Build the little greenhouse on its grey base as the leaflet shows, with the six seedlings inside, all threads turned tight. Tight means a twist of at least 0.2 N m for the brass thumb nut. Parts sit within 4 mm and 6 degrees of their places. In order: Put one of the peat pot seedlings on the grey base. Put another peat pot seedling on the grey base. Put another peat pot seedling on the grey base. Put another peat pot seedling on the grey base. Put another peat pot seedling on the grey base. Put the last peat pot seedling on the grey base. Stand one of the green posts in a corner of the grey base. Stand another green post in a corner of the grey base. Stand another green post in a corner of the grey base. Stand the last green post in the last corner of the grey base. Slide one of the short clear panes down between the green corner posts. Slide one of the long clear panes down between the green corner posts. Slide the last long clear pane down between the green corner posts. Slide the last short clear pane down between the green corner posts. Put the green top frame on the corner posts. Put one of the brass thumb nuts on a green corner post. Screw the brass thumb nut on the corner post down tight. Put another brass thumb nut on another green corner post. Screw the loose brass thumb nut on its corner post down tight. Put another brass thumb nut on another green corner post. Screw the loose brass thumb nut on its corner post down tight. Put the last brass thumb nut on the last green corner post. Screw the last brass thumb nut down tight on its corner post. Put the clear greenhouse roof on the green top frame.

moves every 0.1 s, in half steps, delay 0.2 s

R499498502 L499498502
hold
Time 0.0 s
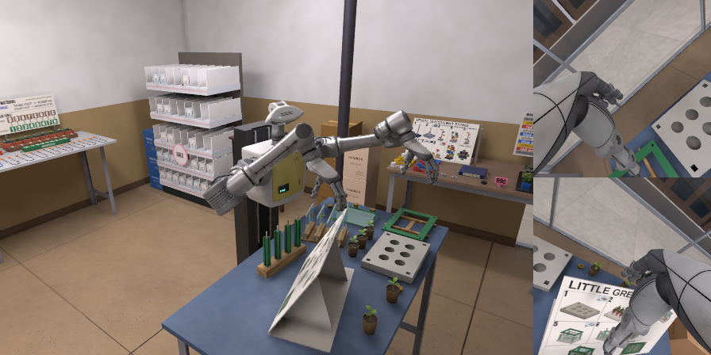C522 R553633528500600500569500428104t509490633i525612635m507613635r489613631e464622519 L650635585500600500431500572104t509510633i525388635m506387635r489387631e656621682

Lr499511501
Lr499545493
Li501500500r500564468
Lr501555443
Lr502526448
hold
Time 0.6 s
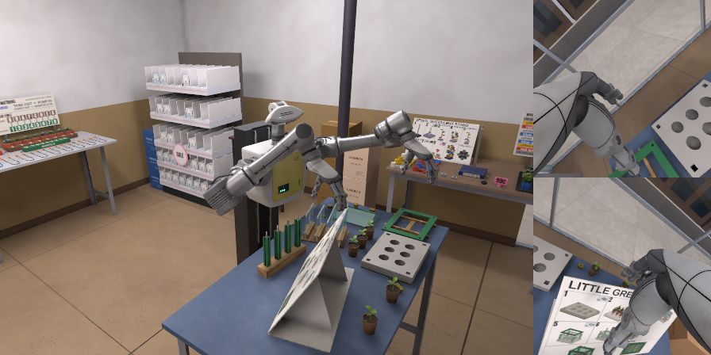C522 R553633528500600500569500428104t509490633i525612635m507613635r489613631e464622519 L650635585500600500431500572104t509510633i525388635m506387635r487443614e656621682

hold
R496494503 L498496504t500498501i500501500r500500498
R492476498e490476506 L490486506500508500500t501494501i500504501m500504500
R483456489500502500500e481462510 L480480508500518500500t501491501i500508501m500507500
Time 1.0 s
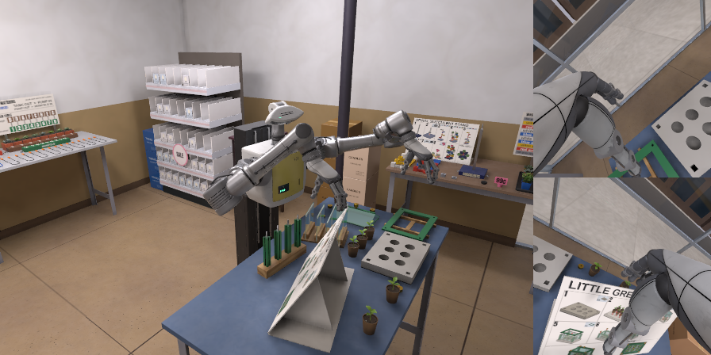C522 R553632528500600500569500428104t509490633i525612635m507613635r489613631e464622519 L650635585500600500431500572104t509510633i526388635m506387635r489456572e656621682

R461450475500506500500 L467492512500530500500t502490500i500510500m500510500
R439456457498510499500 L457514514500540500500t501493500i500511500m500511500
R419472439500512500500 L447536515500550500500i500509499m500511500
R403486427500512500500 L442550517500558500500t500498499i500509500m500511500
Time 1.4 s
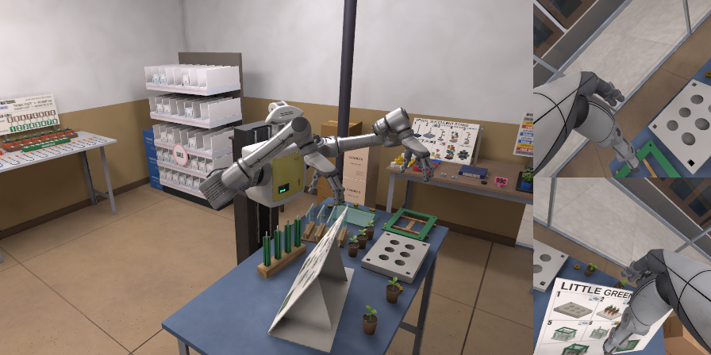C522 R547624524500600500567500426104t509490633i525612635m507613635r489613631e455616522 L645634587500600500444500583086t510499636i526398636m506396635r489456572e656621686

R399500422500514500500 L439558518499560502500t501494500i500510500m500511500
R399510425498514499500 L438564519499560502500t501491500i500505500m500505500
R411524433497512501500 L438570519499560502500t502490500i500504500m500504500
R425536445499512502500 L441576519501558503500t500498500i500503500m500503500
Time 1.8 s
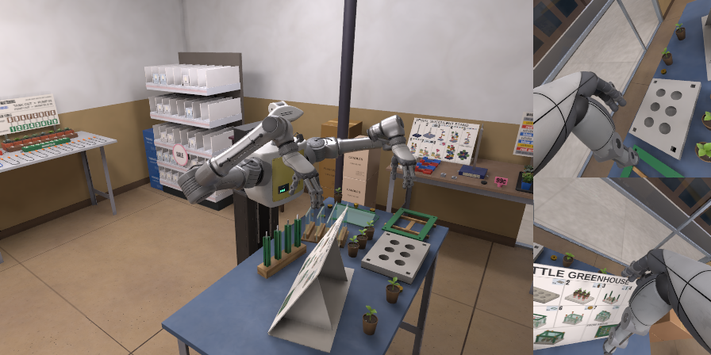C522 R527622508501600501560500420104t509490633i525612635m507613635r489613631e433615531 L632645590501600500483500599069t511495634i526410636m506409635r489456572e658631692

R451542465 L441586519501558503500t500485499i499511499m500511498r500500497
R474540484500504500500 L441596519501558503500t500500499i500501500m500501500r500500499
R491524495 L449608516499552502500t500498500i500499500m501500500
L459610514499542502500i500494500m500495501r500500502
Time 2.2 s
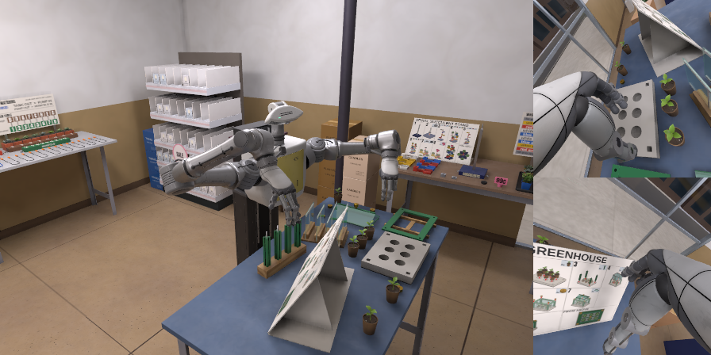C522 R512632497500600500554500416104t509490633i525612635m506613635r489613631e421613540 L618665594501600500532500595048t513482634i525418635m506418634r489456570e658643695

L472592510501526503500r500500501
L487564507502512501500i500499500
L495532504500504500500m500499500
hold
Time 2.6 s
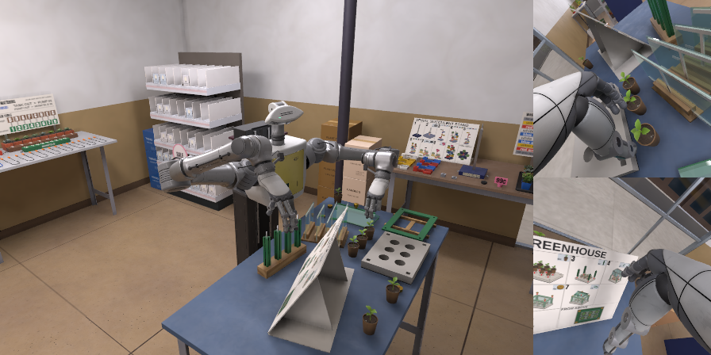C522 R512633496500600500554500416104t509490633i525612635m506613635r489613631e420612541 L612684595500600500551500586057t513486634i525412635m507413635r489456571e657655696

hold
L499498502
hold
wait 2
R499496506 L500496504
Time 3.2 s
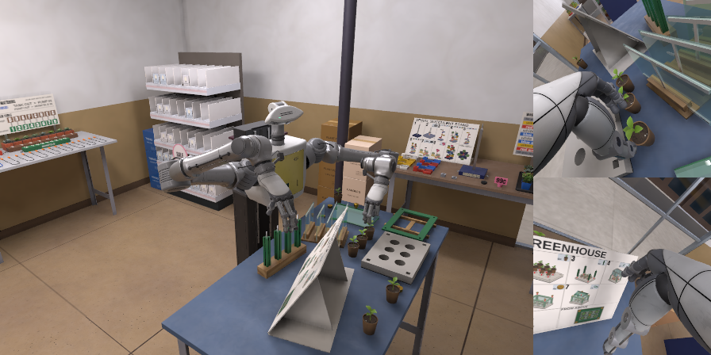C522 R512633496500600500554500416104t509490633i525612635m506613635r489613631e420612540 L611686596500600500552500586057t513486634i525412635m507412635r489456571e657656696

hold
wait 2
L502518501
L503536499
L500552500
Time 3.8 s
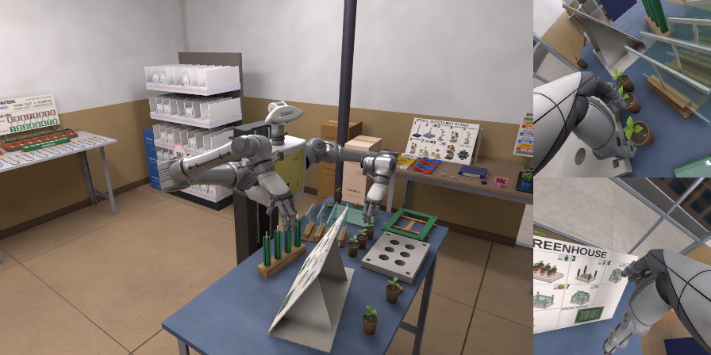C522 R512633497500600500554500416104t509490633i525612635m506613635r489613631e420612541 L611686596500600500552500586057t513486634i525412635m507412635r489456571e657657696

L499560502
L499552502
L499538502
L501520503
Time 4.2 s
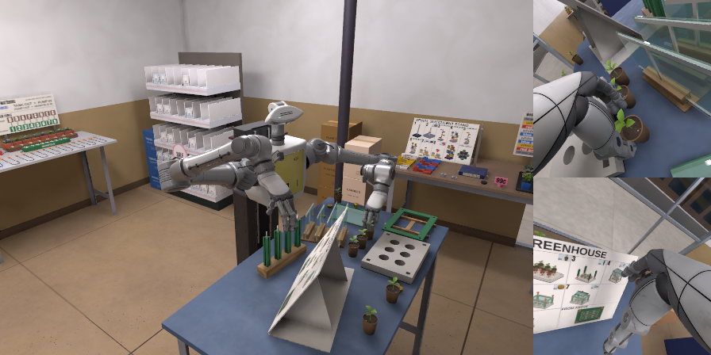C522 R512633497500600500554500416104t509490633i525612635m506613635r489613631e420612541 L611698595500600500552500586057t513486634i525412635m507412635r489456571e655664697

hold
hold
hold
Lt501497500i500503500m500503500
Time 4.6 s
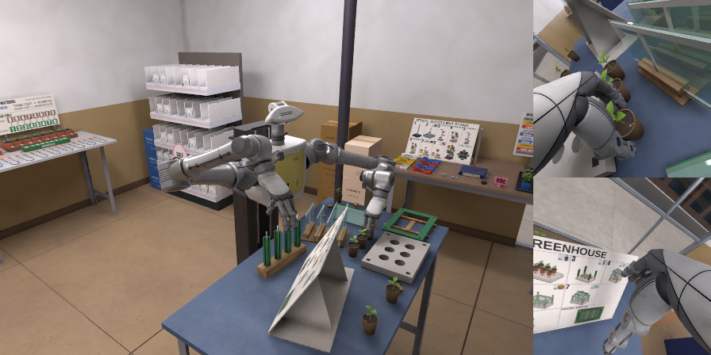C522 R512633497500600500554500416104t509490633i525612635m506613635r489613631e420612541 L611702595500600500552500586057t513486634i525412635m507412635r489456571e655665698

Lt501495500i500505500m500505500
Li500505500
Lt501496500i500505500m500505500
Lt501496500i500505500m500505500
Lt501496500i500505500m500505500
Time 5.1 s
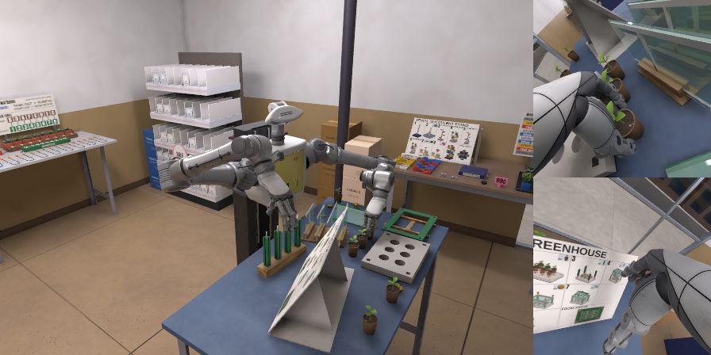C522 R512633497500600500554500416104t509490633i525612635m506613635r489613631e420612541 L611702595500600500552500586046t513481634i525419635m507418635r489456571e655665698

Lt501496500i500505500m500505500
Lt501496500i500505500m500505500
Lt500500499i500505500m500505500
Lt500498500i500501500m500501500
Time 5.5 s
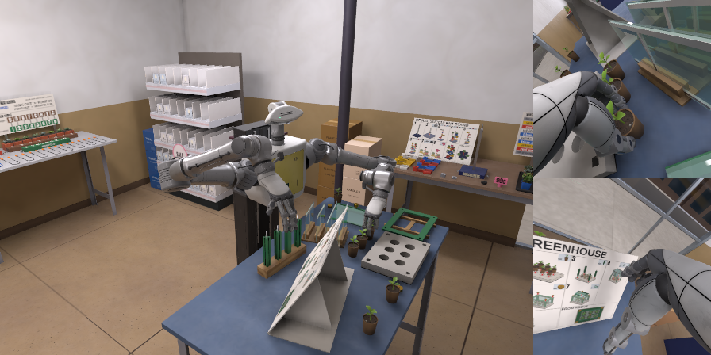C522 R512633497500600500554500416104t509490633i525612635m506613635r489613631e420612541 L611702595500600500552500586038t514478634i526423636m507424635r489456571e655665698

Lt501492498i500502499m500501499r500500499
Lt501485498i499503499m500503499r500500497
Lt501483497i499506499m500506498
Lt501486498i499508499r500500497
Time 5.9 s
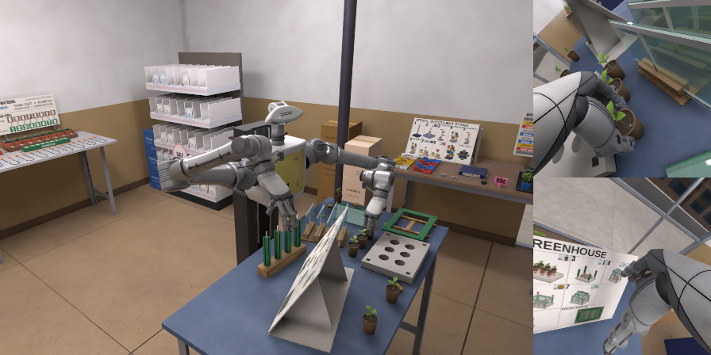C522 R512633497500600500554500416104t509490633i525612635m506613635r489613631e420612541 L611702595500600500552500586036t514476634i526423635m507424635r489456569e655665698

Lt501486497i499509498m500508497r500500497
Lt501487497r500500497
Lt501486497m500507498r500500497
Lt501486497r500499497
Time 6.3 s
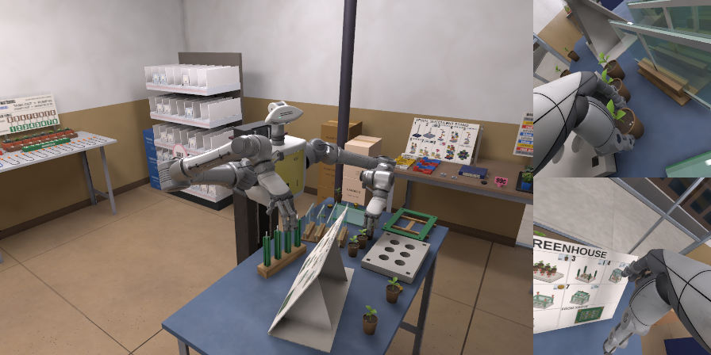C522 R512633497500600500554500416104t509490633i525612635m506613635r489613631e420612541 L611702595500600500552500586036t514476634i526424635m507425635r489456566e655665698

Lt501485497r500499497
L499484502t501485497r500499497
L500460500500498500500t501485497r500499497
L510440494500490500500t501485497
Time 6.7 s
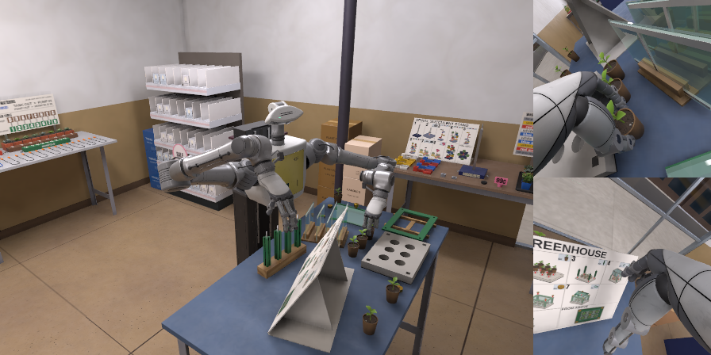C522 R512633497500600500554500416104t509490633i525612635m506613635r489613631e420612541 L611700595500600500552500586036t514476634i526424635m507425635r489455562e655665697

L525428479500480500500t501485497r500499499
L538434466500466500500t501485497r500499499
L549448453500452500500t501485497
L557466446500446500500t501485497
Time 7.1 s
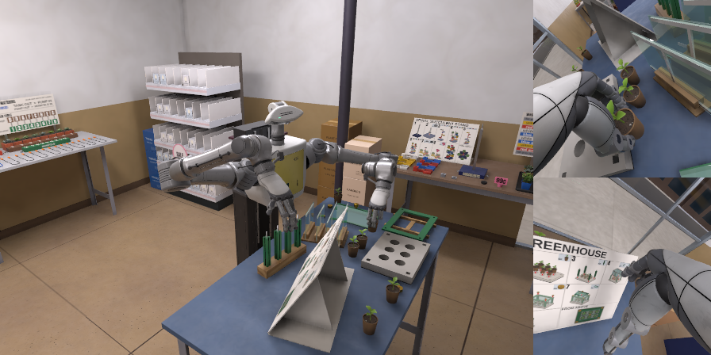C522 R512633497500600500554500416104t509490633i525612635m506613635r489613631e420612541 L618686589500600500534500594036t514476634i526424635m507425635r489454560e657658694

L559480443498444499500t501485497
L554496449498448499500t501485497
L546512459499456497500t501485497
L533526472499470497500t501486497i499509498
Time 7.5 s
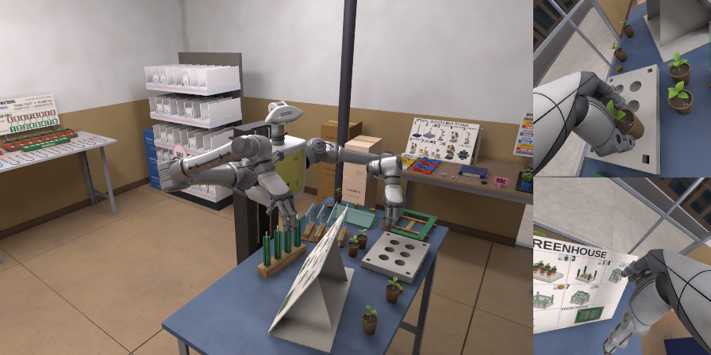C522 R512633497500600500554500416104t509490633i525612635m506613635r489613631e420612541 L630683577499600501495499600034t514476634i526424635m507426635r489454560e656657685

L515538488499484497500t501486497
L505534498t501485497
L502518501t501485497
L499506502498500499500t500486497
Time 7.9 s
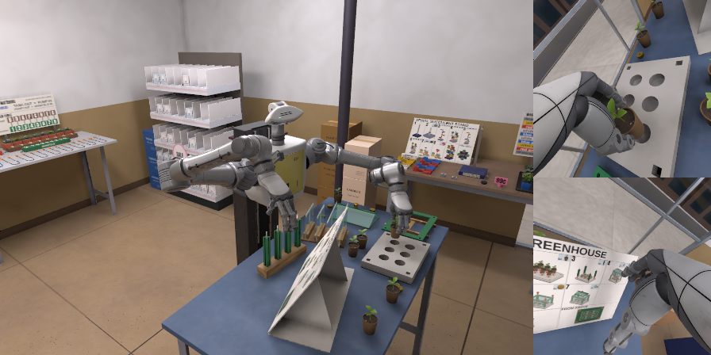C522 R512633497500600500554500416104t509490633i525612635m506613635r489613631e420612541 L633690574500600501484499599034t514476634i526424635m507426635r489454560e655661682

Lt500486497
Lt500486497
L502502505497500501500t500485497
L503512506495500504500t500485497
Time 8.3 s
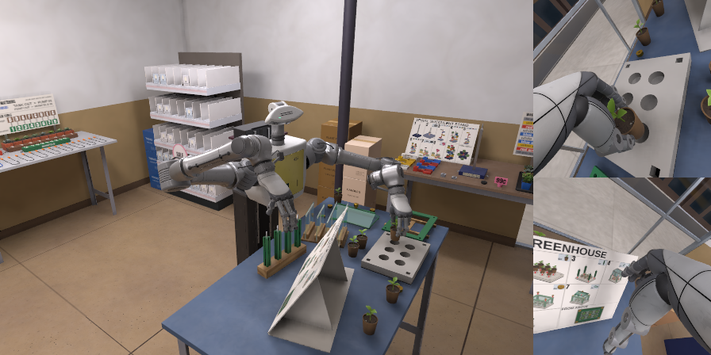C522 R512633497500600500554500416104t509490633i525612635m506613635r489613631e420612541 L633691574500600500484500599034t514476634i526424635m507426635r489454560e655662682

L502522505495500506500t500485497
L500528504t500486497
L501526503499500502500t500486497
L501526503t500486497
